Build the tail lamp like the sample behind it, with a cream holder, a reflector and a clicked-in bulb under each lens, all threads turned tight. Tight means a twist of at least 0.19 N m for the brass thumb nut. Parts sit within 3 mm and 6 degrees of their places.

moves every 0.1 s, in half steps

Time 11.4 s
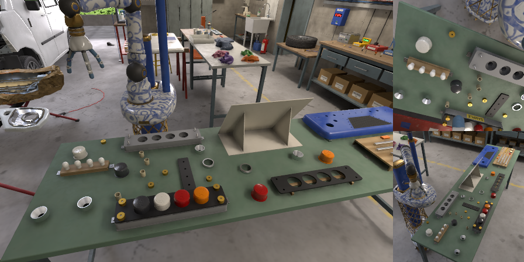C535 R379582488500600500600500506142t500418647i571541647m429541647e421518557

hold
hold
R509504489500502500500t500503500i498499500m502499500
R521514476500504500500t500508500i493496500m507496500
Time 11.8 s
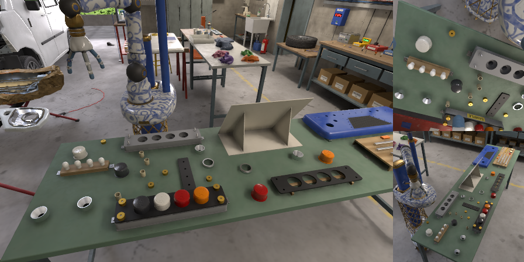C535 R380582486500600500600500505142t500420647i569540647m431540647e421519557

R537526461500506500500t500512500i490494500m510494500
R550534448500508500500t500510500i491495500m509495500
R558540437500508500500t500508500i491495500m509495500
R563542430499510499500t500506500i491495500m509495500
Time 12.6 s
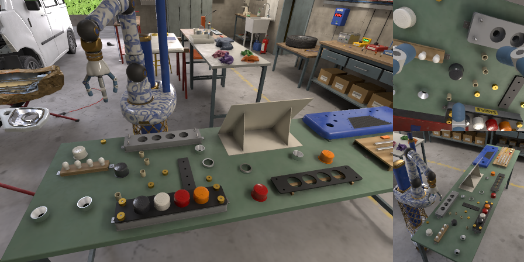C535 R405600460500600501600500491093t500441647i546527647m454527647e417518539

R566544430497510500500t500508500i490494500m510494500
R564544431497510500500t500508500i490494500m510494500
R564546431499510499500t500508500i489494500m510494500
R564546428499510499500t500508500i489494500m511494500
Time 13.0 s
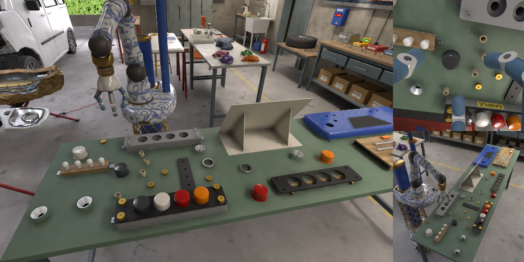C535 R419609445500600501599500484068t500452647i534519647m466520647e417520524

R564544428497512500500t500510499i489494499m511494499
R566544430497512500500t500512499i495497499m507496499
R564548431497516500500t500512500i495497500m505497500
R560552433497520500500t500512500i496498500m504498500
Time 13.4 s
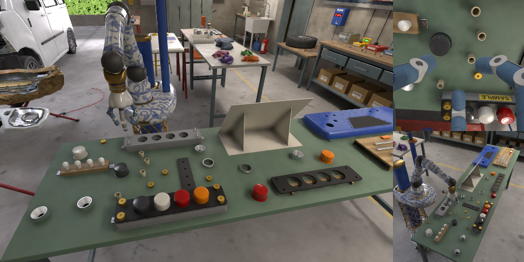C535 R432620431500600501596501473045t500466647i525515647m475515647e419526507

R556560437497514500500t500503500i495497499m505497499
R551570444t500516494i478487489m522487489
R543580452499502499500t500504500i499500500m500499500
R533588462t500510497i491495496m509495496
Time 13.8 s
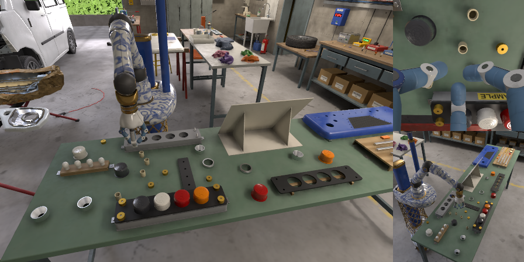C535 R443635420500600501595501469022t500477645i515509643m485508643e424536492

R521590473t500496503i510506505m489506505
R513586482m492505503
R504568490
R501546496i504502501
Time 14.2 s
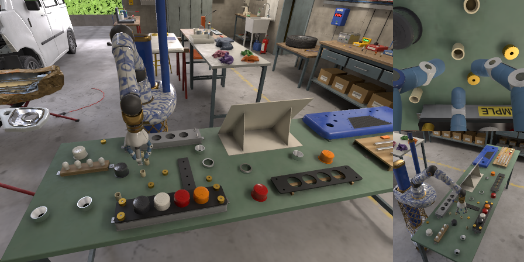C535 R445652416500600501595500469035t500474647i522513647m478513646e427544482

R500522500
hold
hold
hold
hold
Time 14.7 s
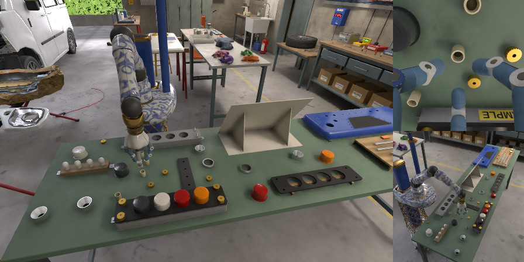C535 R445653416500600500595500469036t500474647i523513647m477513646e427545481

R500512500
R499526499
R500538497
R500544497
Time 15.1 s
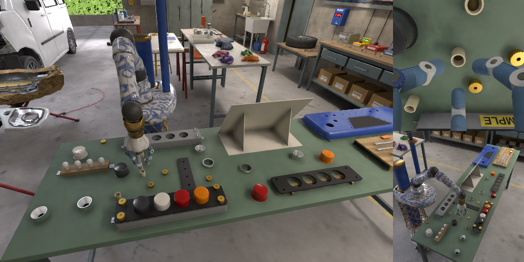C535 R445658416500600500595500469036t500474647i523513647m477513646e427548479

R499542499
R499536499
R500530500
R500526500
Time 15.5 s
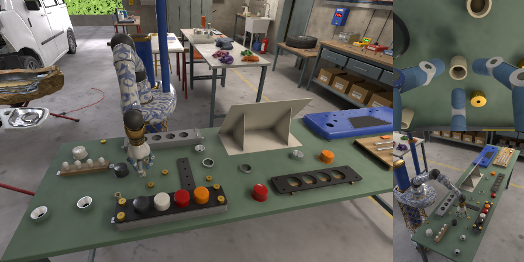C535 R445666416500600500595500469036t500474647i523513647m477513646e428552476

R500516500
hold
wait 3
Rt500503500i497498500m502499500
Rt500505500i496497500m504498500
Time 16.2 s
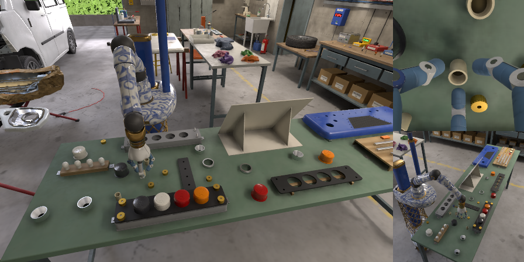C535 R445668416500600500595500469035t500474647i522513647m477513646e428553475

Rt500505500i496497500
Rt500505500i495497500m504498500
Rt500505500i495498500m504498500
Rt500505500i495498500m504498500
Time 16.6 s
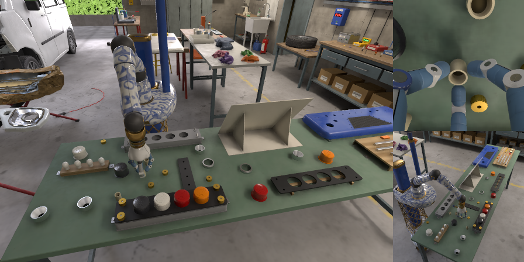C535 R445668416500600500595500469023t500481647i517509647m482511646e428553475

Rt500505500i495497500m504498500
Rt500505500i495497500m504497500
Rt500503499i497498498m503498499
Rt500505497i493496495m507496496
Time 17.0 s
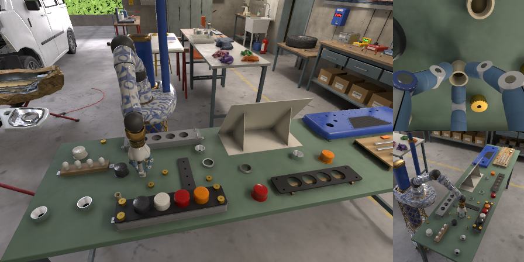C535 R445668416500600500595500469018t500484647i514508647m484509647e428553476

Rt500509495i489493493m511494494
hold
hold
hold
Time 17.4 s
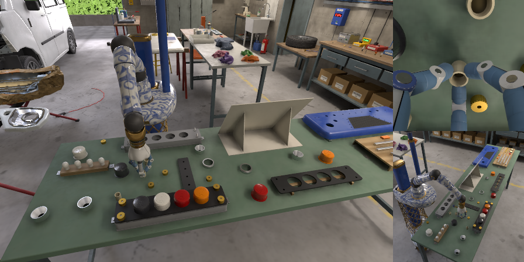C535 R445668416500600500595500469016t500485647i514508646m485509646e428553475

R500484500m510493495
R500466503
R503442509
R510428518
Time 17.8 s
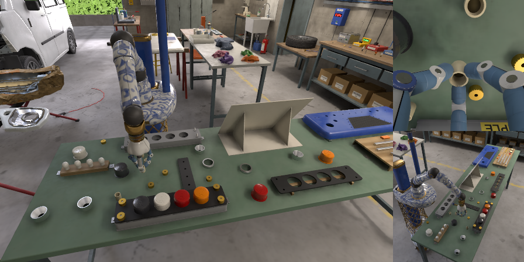C535 R446659417500600500595500469016t500485647i514508646m485509646e427549478

R527434541
R542452565
R552476581
R556492585
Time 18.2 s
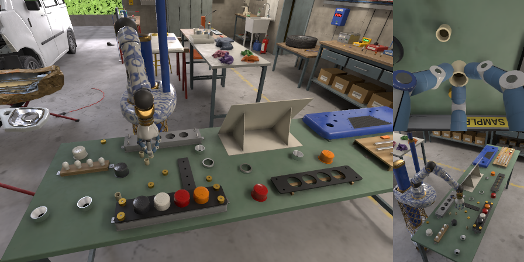C535 R455651431500600500595500469016t500485647i514508646m485509646e430539489

R555500587
R556500588
R556498588
R556498588
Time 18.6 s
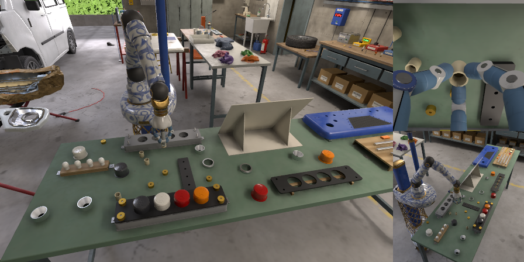C535 R467651449499600500595500469016t500485647i514508646m485509646e435533498

R555500587i489495495
R556500588
R556500588
R555500587501500499500
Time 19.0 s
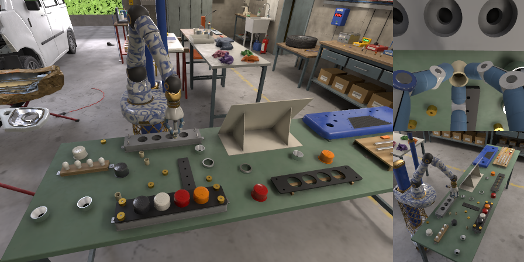C535 R478651468499600500595501469016t500485647i514508646m485509646e440529507

R552500581
R548502574
R534512551
R517520528
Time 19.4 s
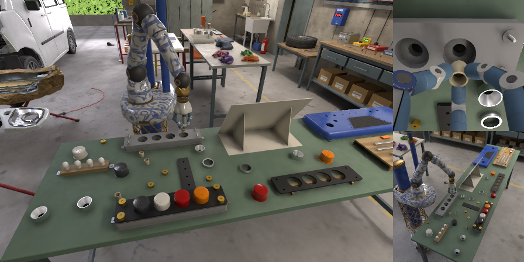C535 R487653481499600500595500469016t500485647i514508646m485509646e444528513

R506516509
hold
hold
R500498500
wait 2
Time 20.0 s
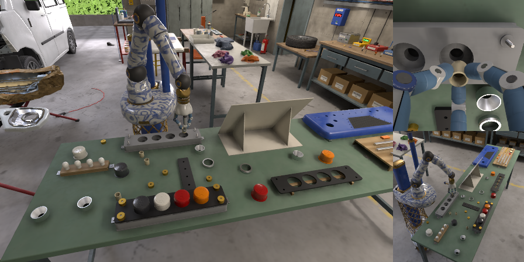C535 R487654482500600500595500469016t500485647i514508646m485509646e445528512

R497516500
R493532501
R494538500
R497534500
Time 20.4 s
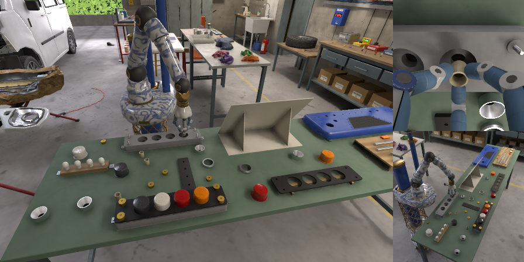C535 R486659482500600500595500469016t500485647i514508646m485509646e447531509

R499528501
R499518501
R499510501
hold
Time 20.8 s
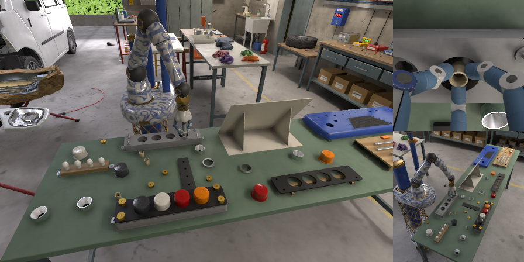C535 R486664482500600500595500469016t500485647i514508646m485509646e450533507

hold
hold
R499496499t500504498i495497497m505497497
R501494499t500500501i499500500m501500500
R500494500t500499500i501500500m499500500
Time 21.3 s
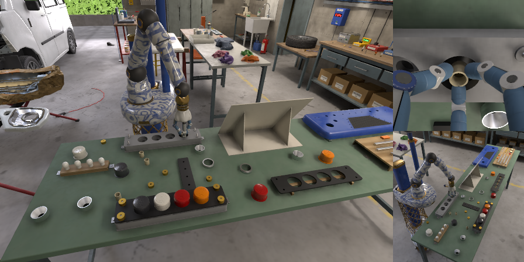C535 R486663482500600500595500469018t500484647i514509647m484509646e450532507

R500496500t500499500i501501500m499501500
R500490500t500498499i502501500m498501500
R500484500t500497500i502501500m498501500
Rt500497500i502501500
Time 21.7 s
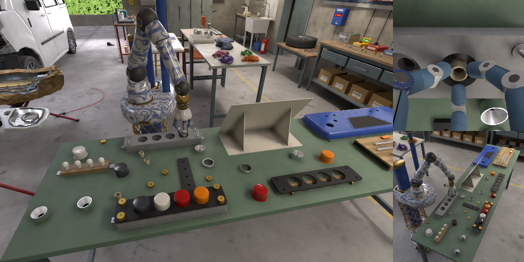C535 R486661482500600500595500469022t500481647i516510647m482511647e448531508

hold
hold
Ri501500500
R500496500
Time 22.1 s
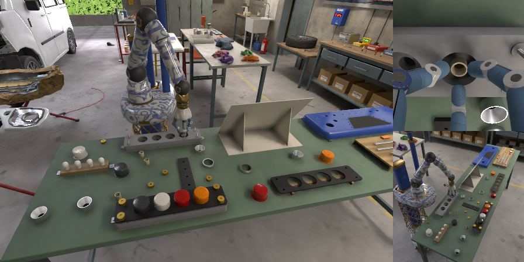C535 R486661482500600500595500469025t500480647i518510647m481511647e448531509

R500482500
R497468497t500498500i502501500m499500500
R485452484t500494500i505503500m496502500
R471446467
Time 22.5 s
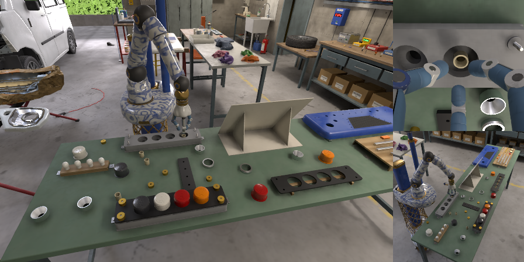C535 R485655481500600500595500469029t500477647i520511647m480511647e444528511

R452464443
R440488427
R431498419
R428500419
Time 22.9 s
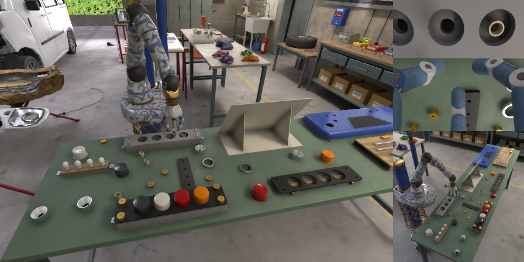C535 R473650467500600501595500469036t500474647i523513647m478513647e437528508

R430500420
R431500419
R431500419499500501500
R431500419
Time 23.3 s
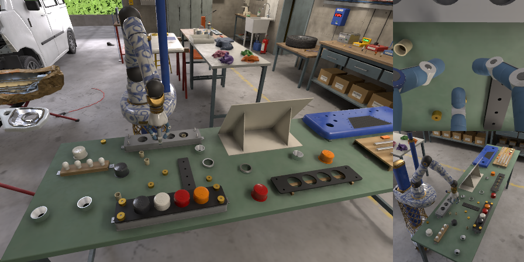C535 R459650450500600501595500469036t500474647i523513647m478513647e431530501

R434500425
R440502430
R458512452
R478520474
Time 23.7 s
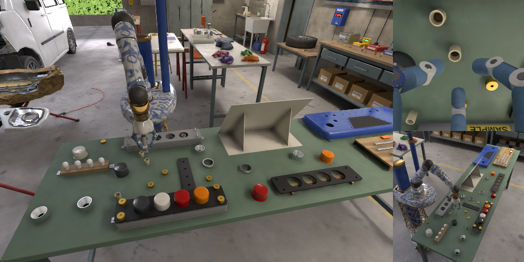C535 R446651436500600501595500469036t500474647i523513647m478513647e426535493

R493514490
hold
hold
hold
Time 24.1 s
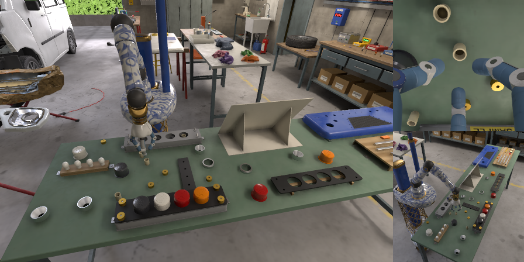C535 R446653434500600500595500469036t500474647i523513647m478513647e426536492

R501512501
R501526501
R501538501
R501546501
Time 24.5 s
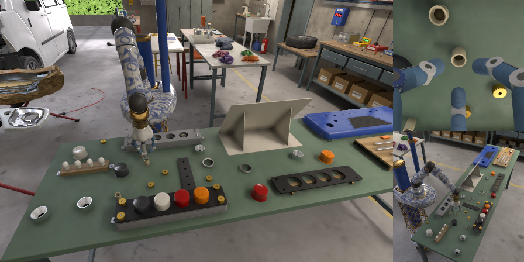C535 R446659434500600500595500469036t500474647i523513647m478513647e427538489

R500544500
R500536500
R500530500
R500526500
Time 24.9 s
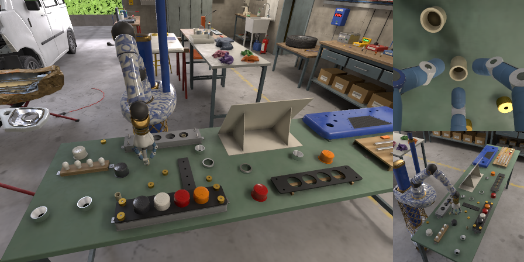C535 R446667434500600500595500469036t500474647i523513647m478513647e428542485

R500516500
hold
hold
hold
Rt500504500i497498500m503498500
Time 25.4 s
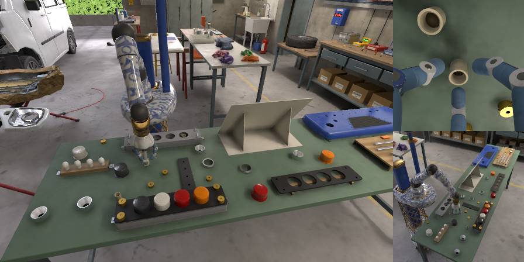C535 R446668434500600500595500469036t500474647i523513647m478513647e428543484

Rt500506500i495497500m505497500
Rt500506500i495497500
Rt500506500i495497500m505497500
Rt500506500i495497500m505497500
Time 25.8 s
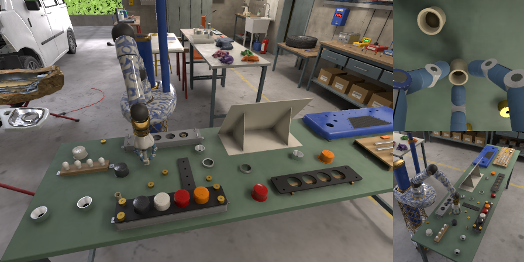C535 R446668434500600500595500469024t500481647i518510647m482510647e428543484

Rt500506500i495497500m505497500
Rt500506500i495497500m505497500
Rt500503498i495497498m504498498
Rt500506496i491495495m508495495
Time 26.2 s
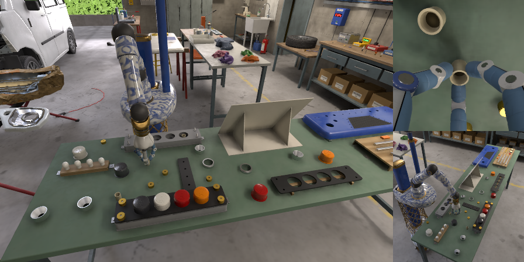C535 R446668434500600500595500469018t500484648i515509648m485509648e428543484

Rt500509494i487493492m512493492
Ri488493493
Rt500509496i489493494m512494494
hold
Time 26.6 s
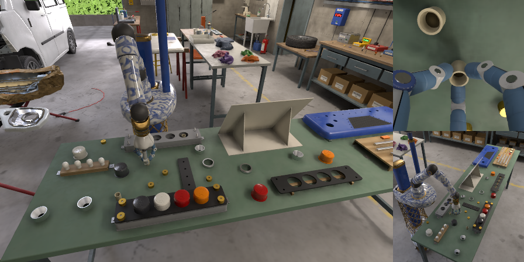C535 R446668434500600500595500469016t500485646i514508647m486508646e428543484

hold
R500484500
R501466501
R503440503
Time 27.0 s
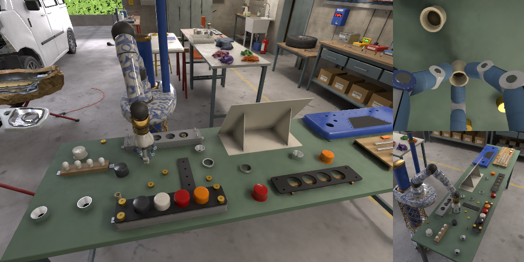C535 R446665435500600500595500469016t500484646i514508647m486508646e428541486

R508422506e503462545
R523414517e508458554
R541418530
R558436541500502500500
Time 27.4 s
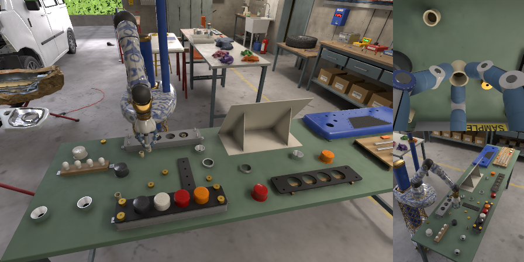C535 R451648438500600499595500469016t500484646i514508647m486508646e429533497

R573458551501506501500
R582480557501508501500
R584492557501508499500
R586498559501506499500
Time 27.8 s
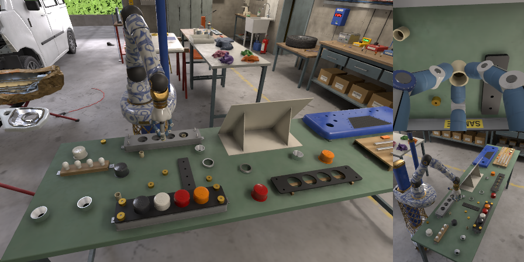C535 R467642449499600500593500464016t500484646i514508647m486508646e434529504

R584500560501506499500
R584500560
R586500559500504500500
R586500559500506500500
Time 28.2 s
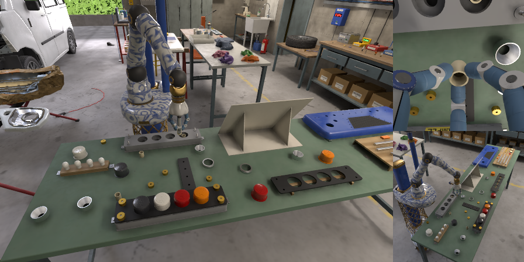C535 R485642462499600500592501461016t500484646i514508647m486508646e441529508

R587500560500506497500
R584500560500506497500
R582500560501506499500
R579500557501504499500
